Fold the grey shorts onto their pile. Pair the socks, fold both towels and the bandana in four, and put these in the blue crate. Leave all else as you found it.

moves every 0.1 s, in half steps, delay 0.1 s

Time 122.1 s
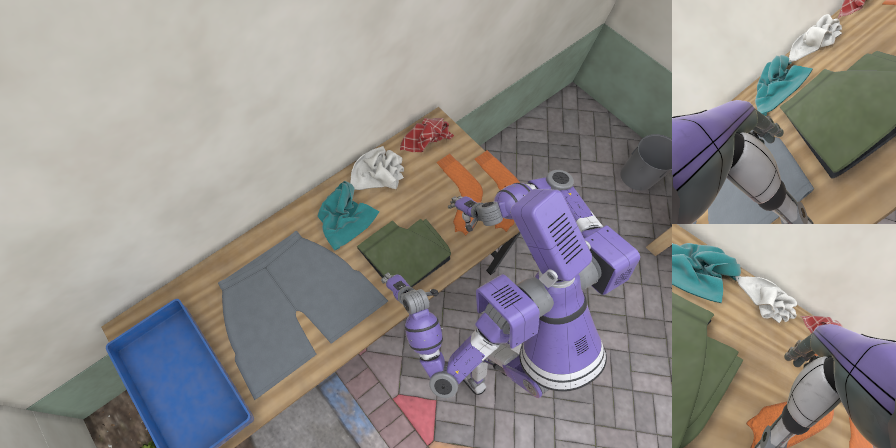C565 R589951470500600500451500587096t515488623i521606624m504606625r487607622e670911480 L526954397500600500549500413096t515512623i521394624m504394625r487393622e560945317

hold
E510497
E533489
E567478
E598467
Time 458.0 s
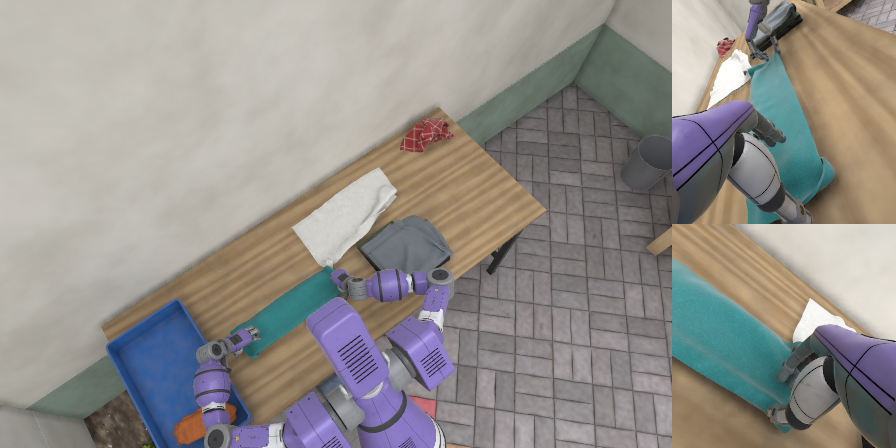C565 R470986413499600501440499580027t515525624i521568625m504568625r487568622e561931395 L383979354499600502429501429086t515504625i521405627m504401626r487401622e384922269

R502466501503500502500t500497500 L497466510506466502500i500497499m500501500
R502464501m500502500r500502500 L496468512508466503500t500484502i500502501m500504500
R500462500502500501500t500497500i500503500m500503500r500503500 L493468512508466503500t500498500i500499499r500502500
R500464500503500502500 L492470514506466502500t500498499i500503499m500504500r500504500e496478482
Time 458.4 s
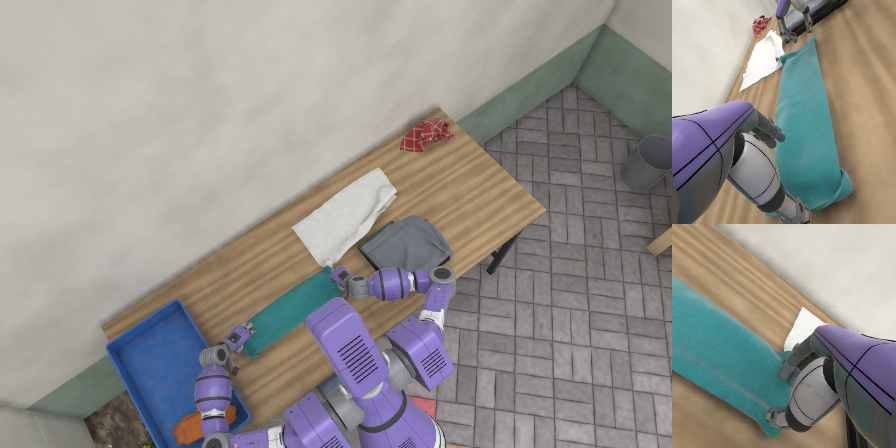C565 R470979413498600503440496580034t515522624i521572625m504572625r487572622e562929396 L383972356496600507449503414077t515496626i521404627m504405626r487404622e383918263

R502468501 L494472515506466499500i500505499m500504500r500505500
R501472506502500501500 L494474515506466499500t500500499i500502499
R498472509503500502500e502484507 L494476515504466498500t500498500m500501500
R495472514503500502500t500498500i500502500m500502500r500502500e498482509 L492476517504466498500t500489500i500504500m500503499r500503500
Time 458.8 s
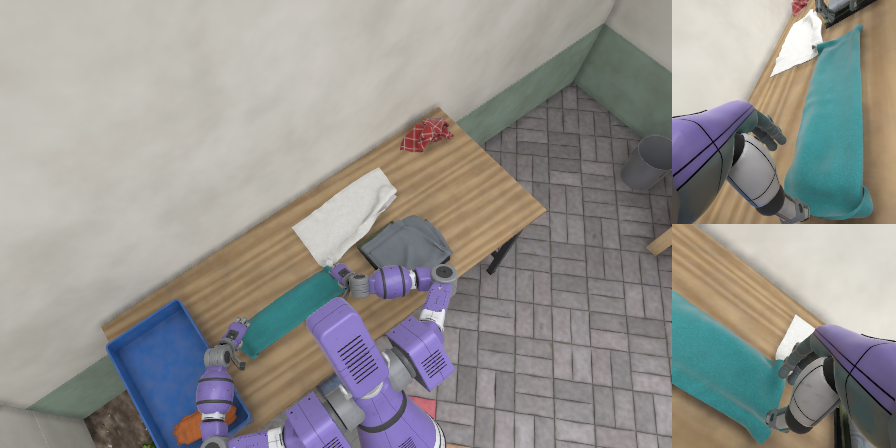C565 R470972414496600505440494580039t515520624i521574625m504574625r487574622e563926397 L381966360494599509473507404074t515497624i520408625m504409626r487409622e383915260

R494474518t500497500i500503500m500503500r500503500 L491478518504466498500t500498500i500502500m500502500r500502500
R493474522502500501500 L491478518504466498500t500496500i500504500r500502500
R491474526503500502500 L491480518504466498500t500504500m500501500
R488474529503500502500 L491480518504466498500t500499500i501502500m500503500r500503500
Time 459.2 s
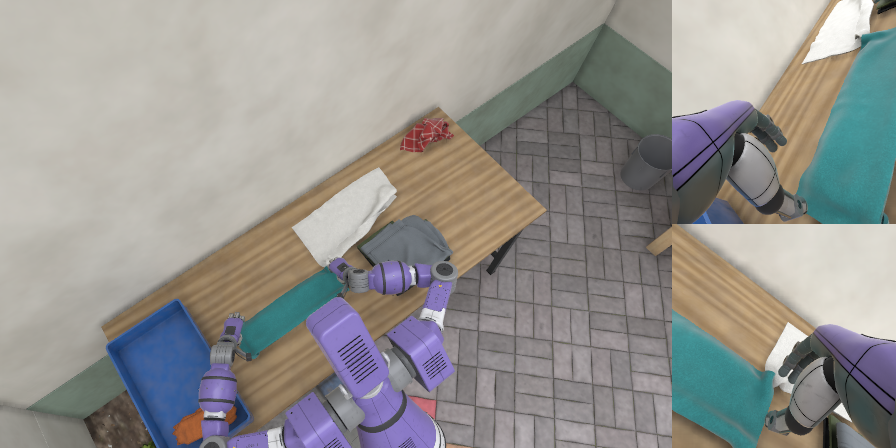C565 R469966419495600507440491580044t515517624i521577625m504577626r487577622e563923398 L379961363493599510499510401066t515492624i520411625m504411625r487411622e382914260

R488474533503500502500 L490482520505466496500t500498500m500501500
R487474538503500502500t500498500i500502500m500502500r500502500 L489482522505466496500t500490500i500504500m500502500
R487474540503500502500t500497500i500503500m500503500r500503500 L489482522504464498500t500498500i500502500
R485474544503500502500 L489482524504466498500t500493500i500506500m500504500r500503500
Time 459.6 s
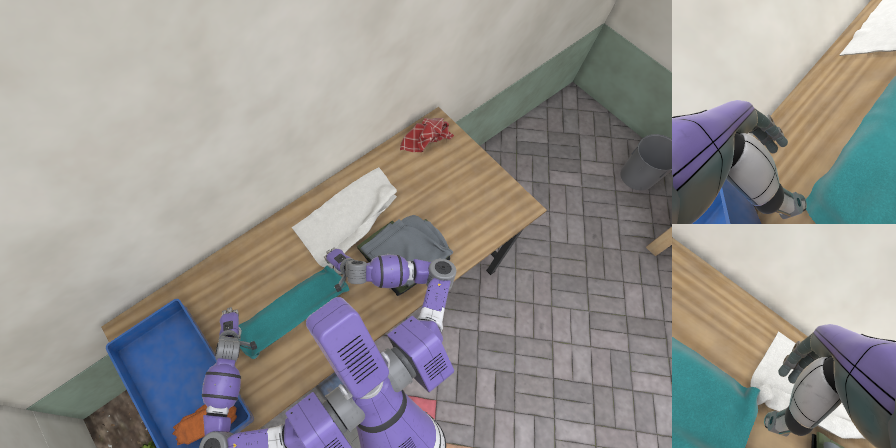C565 R466960426493599509440489579047t515516624i521578625m504578626r487578622e560921400 L377957368493599512525513404059t515488625i521414625m504413625r487414622e382915263

R484476545 L489484524504466498500t500503500i500502500
R483476547503500502500 L488486523504466498500t500495500i500504500m500501500
R485478544 L488486523504470498500t500504500i500499500m500501500
R487482538503500502500 L490490520501474498500i500499500
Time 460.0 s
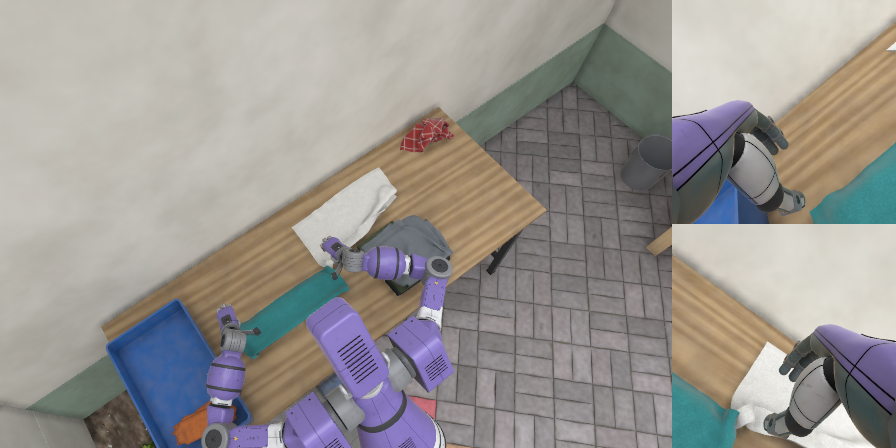C565 R463955436492599511440486579050t514514624i521580625m504580626r487580622e557920402 L374954373492599513549515414054t515486625i521418625m504416625r487416622e383918270

R490488530 L494494515501480498500t500504500i500499500
R493492522 L496496509502488501500
R497496510 L496498505502494501500
hold
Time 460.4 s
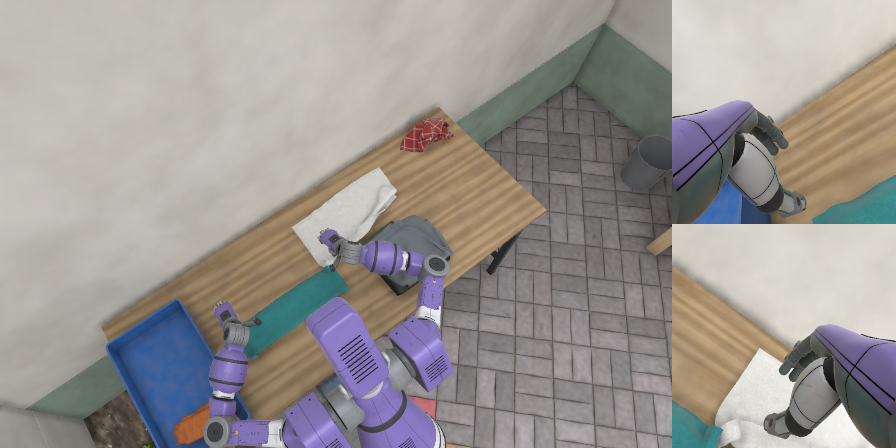C565 R461953442491599512440485579050t514514624i521580625m504580626r487580622e554919403 L373952376491599513559516421058t515489625i521417625m504416625r487416622e383920276

hold
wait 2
B500498500
B500496500
B501492500
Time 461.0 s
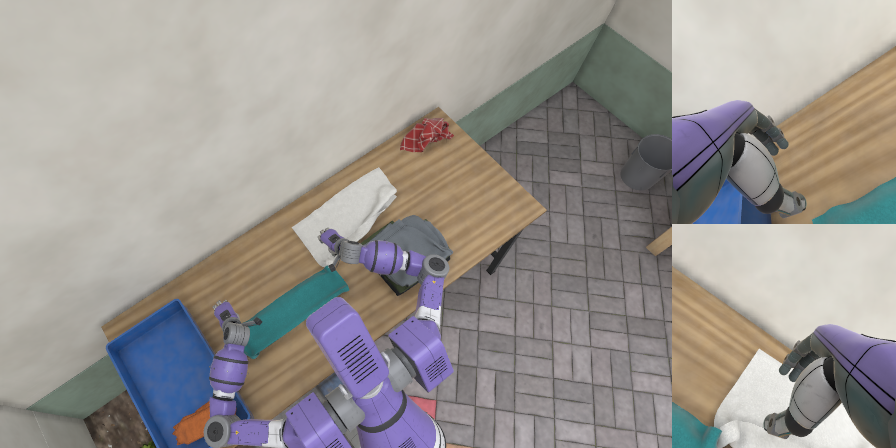C565 R461953442491599512440485579050t514514624i521580625m504580626r487580622e554919403 L373953376491599513560516421058t515489625i521417625m504416625r487416622e383920276

B501489500
L502500501 B502486501
B502483501
B502480501
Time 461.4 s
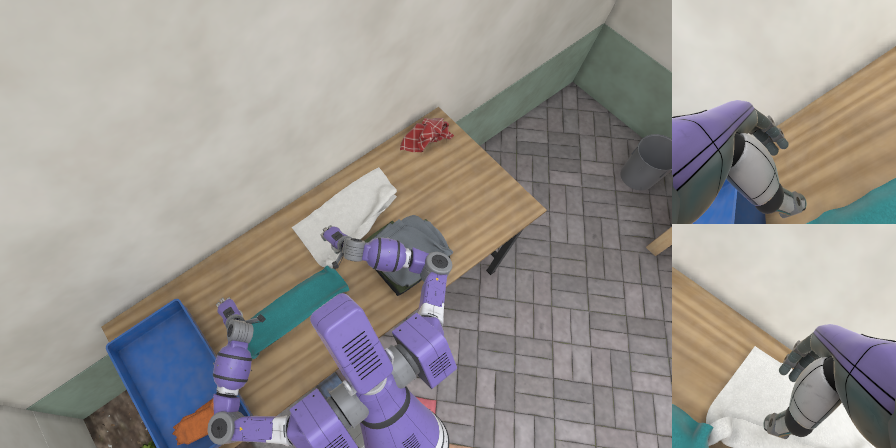C565 R464953445491599512440485579050t514514624i521580625m504580626r487580622e557919406 L376952379491599513560516421058t515489625i521417625m504416625r487416622e387920279

B502478501
B502475501
B503473501
B503471501
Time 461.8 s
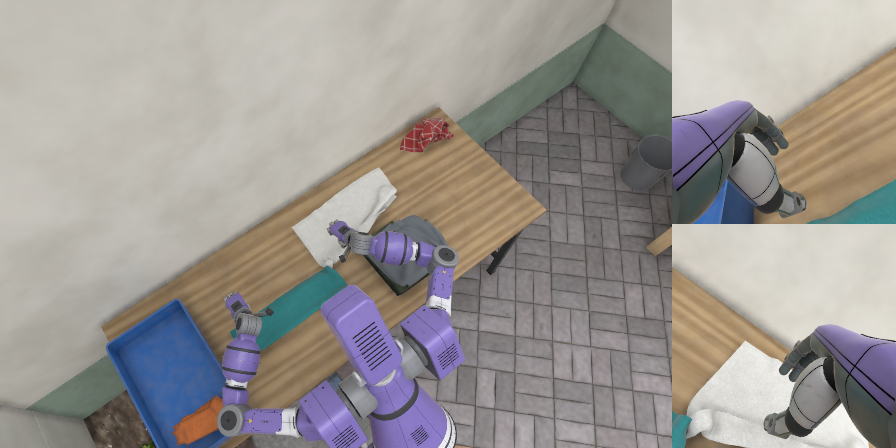C565 R471953451491599512440485579050t514514624i521580625m504580626r487580622e564919413 L383953385491599513560516421058t515489625i521417625m504416625r487416622e394920285

B503468501
R500500500 B503466501
B503465501
B504464501
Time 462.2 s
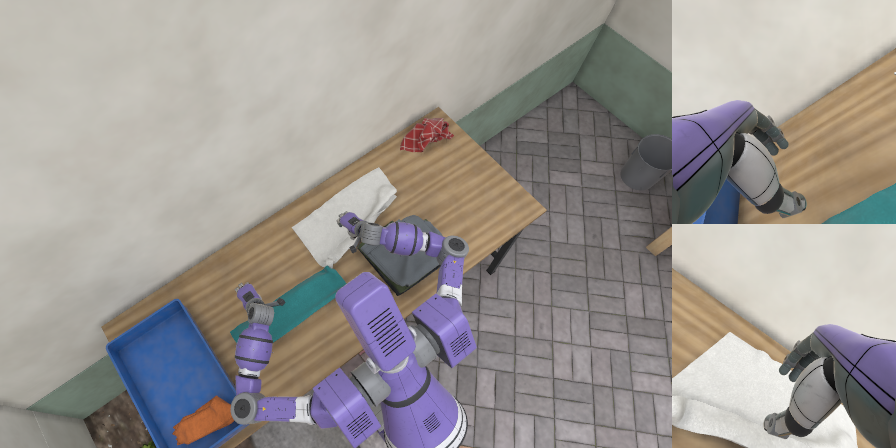C565 R480953460491599512440485578050t514514624i521580625m504580626r487580622e574919422 L393952394491599513560516422058t515489625i521417625m504416625r487416622e404920294

B504463501
B504462501
B504461501
B504461501
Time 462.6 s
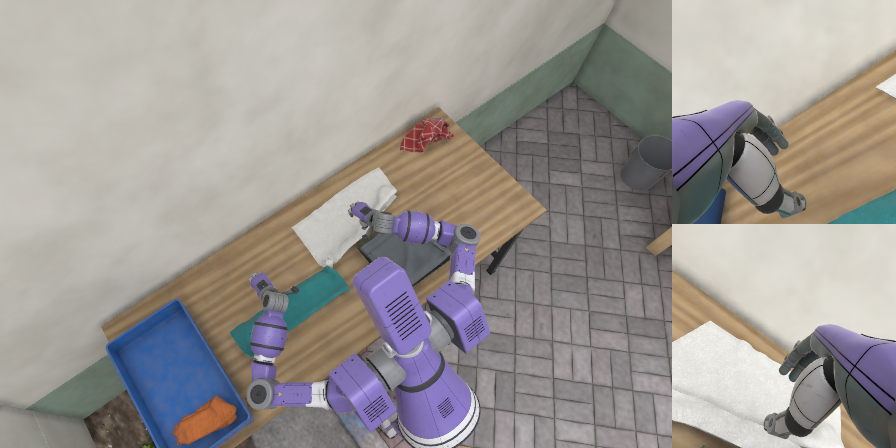C565 R492953471491599512440485578050t514514624i521580625m504580626r487580622e585919433 L404953404491599513560516422058t515489625i521417625m504416625r487416622e416920304

B504460502
B504460502
B504461501
B504461501
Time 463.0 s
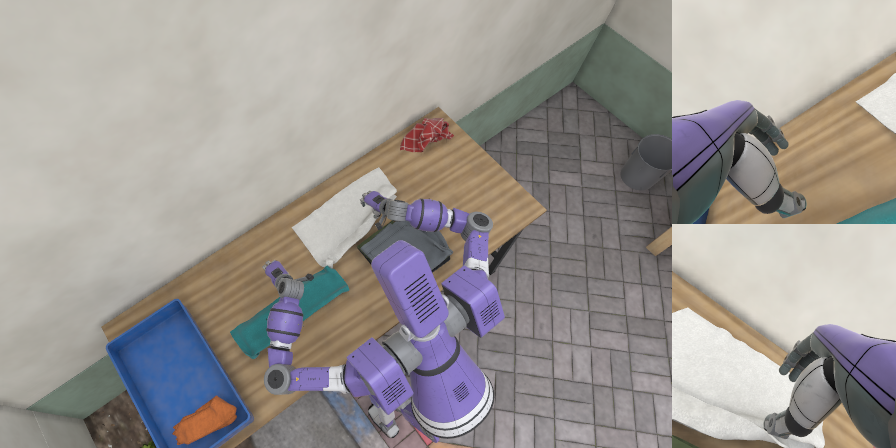C565 R504953483491599512439485578050t514514624i521580625m504580626r487580622e597919445 L417952416490599513561516422058t515489625i521417625m504416625r487416622e429920315

B504463501
B503464501
B503465501
B503467502
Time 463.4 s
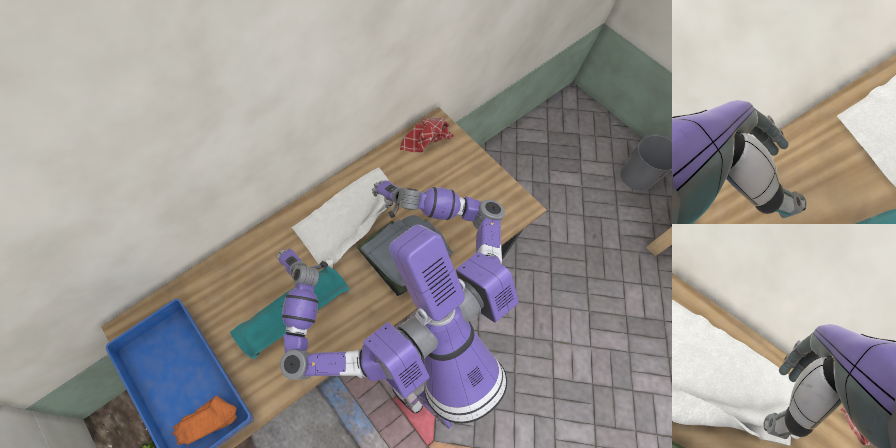C565 R515953494491599512439485578050t514514624i521580625m504580626r487580622e609919456 L428953426490599513561516422058t515489625i521417625m504416625r487416622e441920326

B503469502
B503470501
B503473500
B503475501
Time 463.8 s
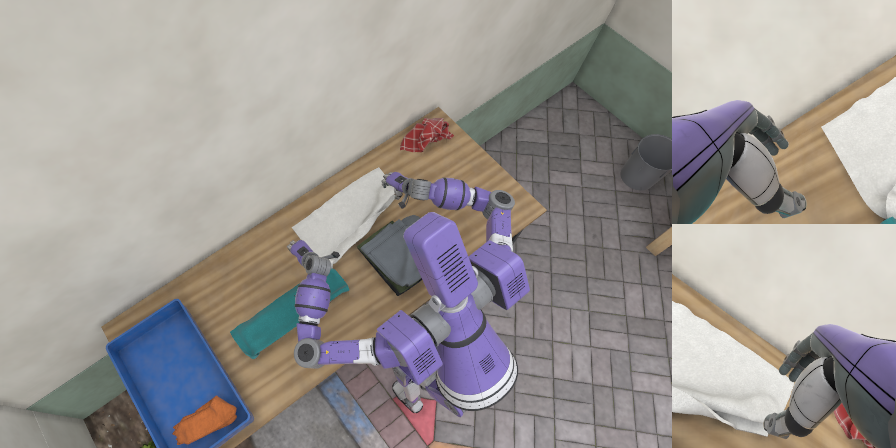C565 R525953503491599512439485578050t514514624i521580625m504580626r487580622e619919466 L438952435490599513561516423058t515489625i521417625m504416625r487416622e451920335

B502478501
B502480501
B502483500
B501486500
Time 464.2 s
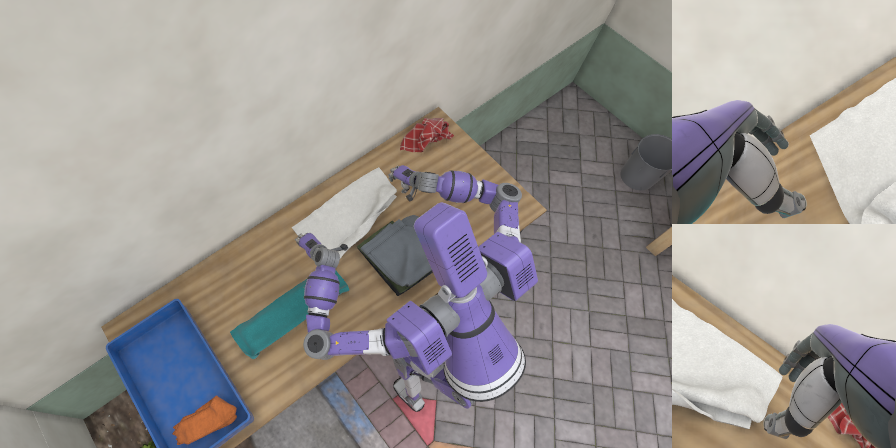C565 R532953510491599511438485577050t514514624i521580625m504580626r487580622e626919473 L446952442490599513561516423058t515489625i521417625m504416625r487416622e458920342

B501489500
B501492501
B501495501
hold
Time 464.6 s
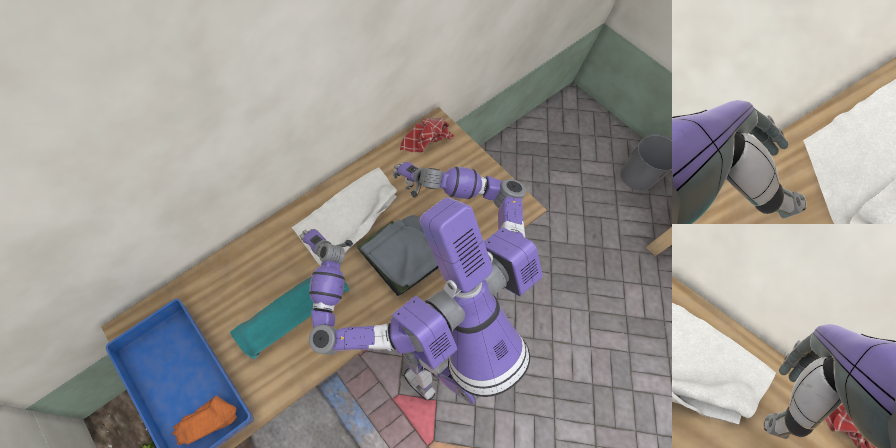C565 R536953513491599511438485577050t514514624i521580625m504580626r487580622e629919477 L449952445490599512561516423058t515489625i521417625m504416625r487416622e462920345

hold
hold
hold
hold
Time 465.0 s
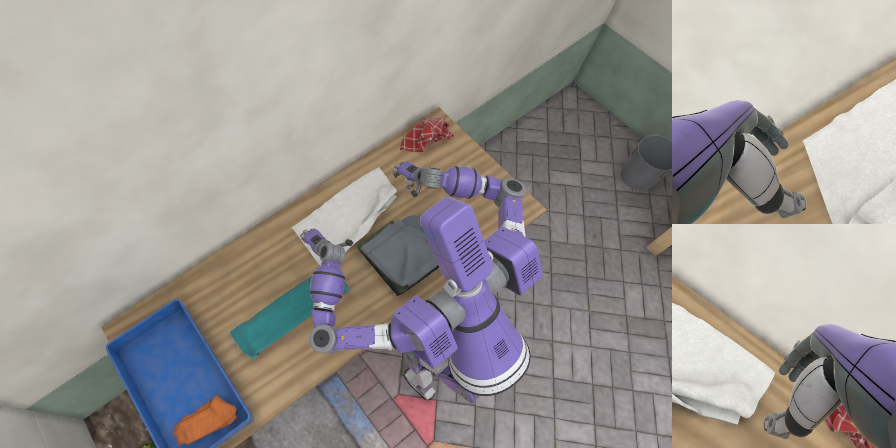C565 R536953514491599512438485577050t514514624i521580625m504580626r487580622e630919477 L449952446490599513562516423058t515489625i521417625m504416625r487416622e462920346

R496508505502500501500 L498508506498500499500
R493516509503500502500 L493518512497500498500
R490526515505498504500 L491530518495502496500
R487532520505498504500 L488536521494502495500
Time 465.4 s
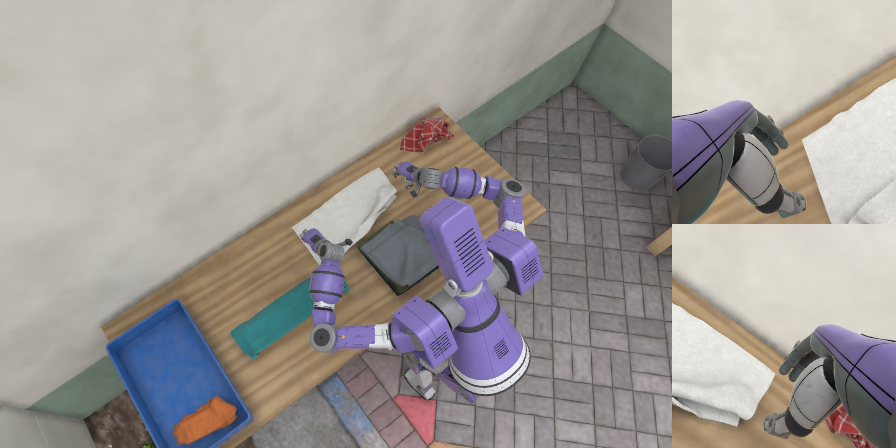C565 R535954515490599513438484577051t514514624i521580625m504580626r487580622e629920477 L449954447491599511562514423058t515489625i521417625m504416625r487416622e463921347

R485538522508500503500 L489542524494502495500
R487540520509500505500 L487544523494502495500t500498500i500502500m500503500r500502500
R489542517508498506500 L490548520494502495500t500495500i500503500m500502500
R490542515508498506500 L491546518494502495500t500498500i500502500m500502500
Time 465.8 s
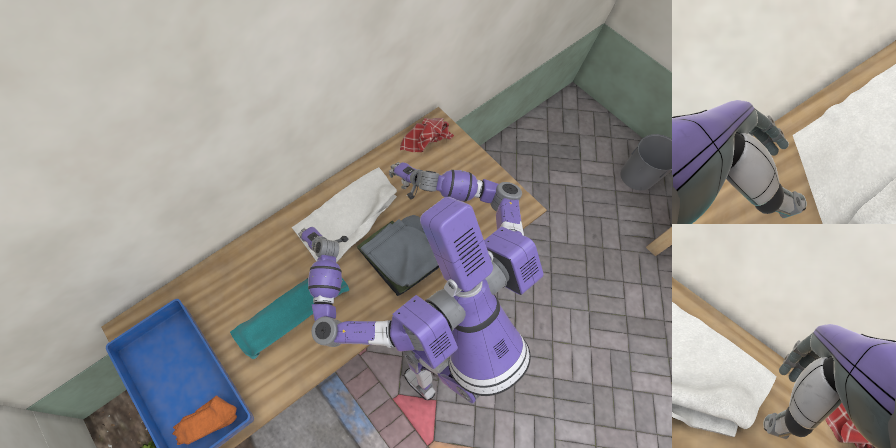C565 R532962519487598517438478576051t514514624i521580625m504580626r487580622e627924476 L446963451495600506561508421057t515489625i521417625m504417625r487417622e464924353

R489544514508500506500 L493548515491500495500t500494500i500504500m500502500
R490546513508500506500 L492550514492500497500t500501500i499500500m500501500
R494544511 L494548511497502498500i500499500
R494544508 L497550508
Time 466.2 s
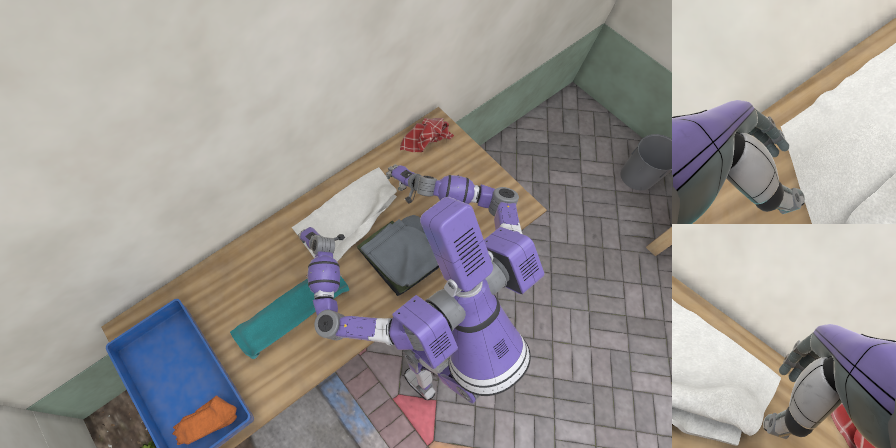C565 R529972523483596523439472574051t514514624i521580625m504580626r487580622e626930474 L445974455499600501560501420049t515484625i521421625m504419625r487418622e466927360

R493546505e487514494 L496552505
R495544506 L499550504
R496542505 L499546502e508510506
R499536502 L499538502e506508505
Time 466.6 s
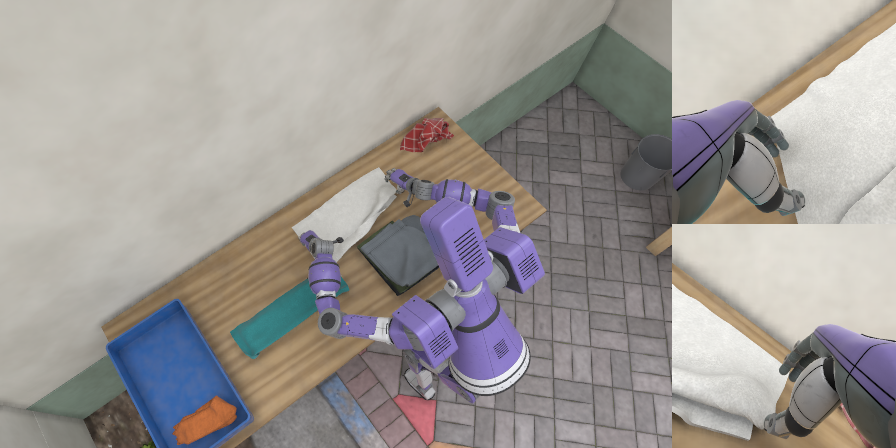C565 R528981524482596523439471573051t514514624i521580625m504580626r487580622e623933472 L444985456500600500560500420053t515487625i521419625m504419625r487418622e469931362

R500526500 L500528500
R500520500 L501522498
L500510500
R500504500 Lm500499500
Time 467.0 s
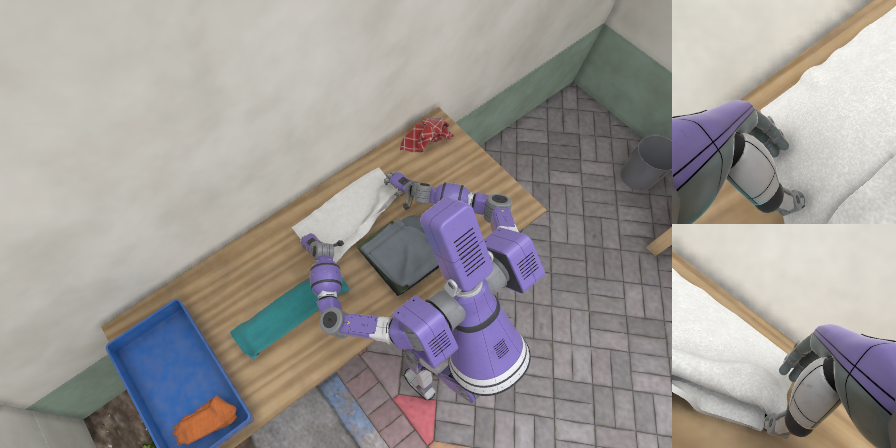C565 R528988525482596523439471573051t514514624i521580625m504580626r487580622e622936471 L444991456500600500560500420053t515487625i521419625m504420625r487418622e470933363

hold
Li500501500
R499500502500500497500
R499504504493500492500
R498506506483500486500
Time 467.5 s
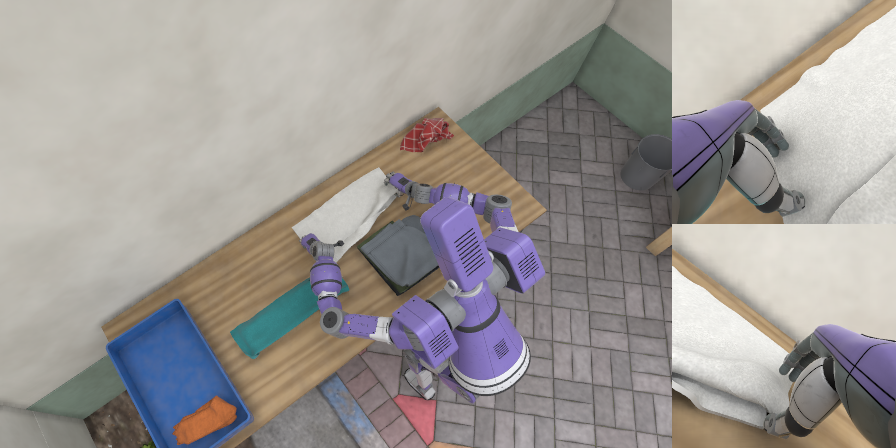C565 R528988525483596523439471573051t514514624i521580625m504580626r487580622e621936471 L444991456499600500560501420053t515487625i521419625m504420625r487418622e470933363

R496506505478500483500 Lm500498500
R496506505480498484500
R498502503487498490500
R499500502 Lm500499501
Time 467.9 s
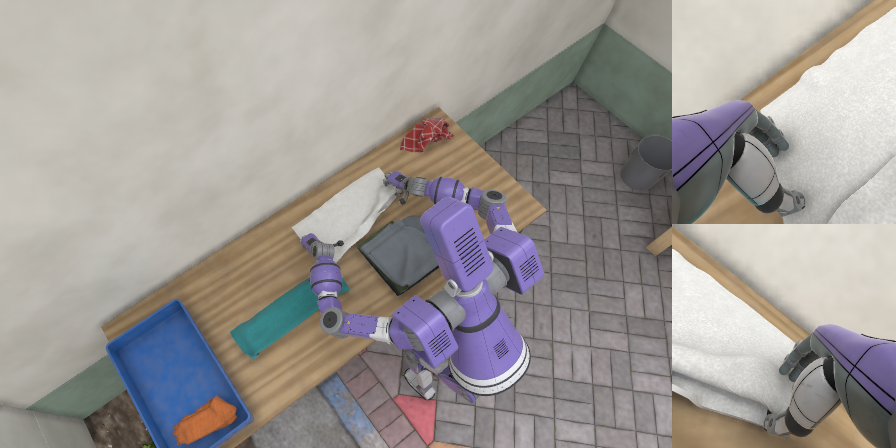C565 R528990525493599510436488576051t514514624i521580625m504580626r487580622e616932474 L444992456499600500560501420053t515488625i521419625m504419625r487418622e470933363

hold
hold
Rt501502500i500497500m500498500r500498500 Lt500497499i500503500m500502500r500503500
Rt501505500i500498500r500494500 Lt501491499i500505500r500506500
Rt500502500m500498500r500498500 Lt501481497i500510499m500505499r500506500
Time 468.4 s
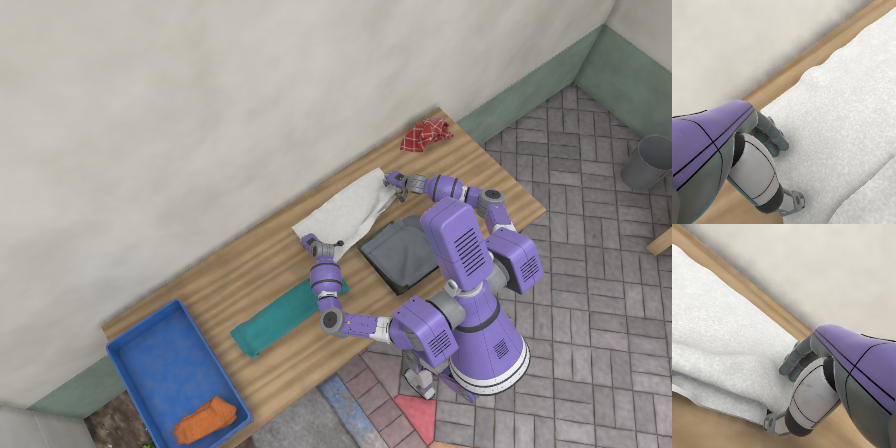C565 R528990525495600508436491576049t515515624i521579625m504579626r487579622e615931474 L444991456499600501560501420051t515487624i521420625m504420625r487420622e470933363

Rt500505500i500498500m500498500r500495500 Lt502476496i500513498m500508499r500505500
Rt500502500i500497500m500497500r500499500 Lt501480496i500513498m500509499r500505500
Rt500503500i500498500m500499500r500496500 Lt501491499i500508499m500507500r500507500
Rt501510498i500494499m500496499r500496500 Lt500500501m500505500r500508500
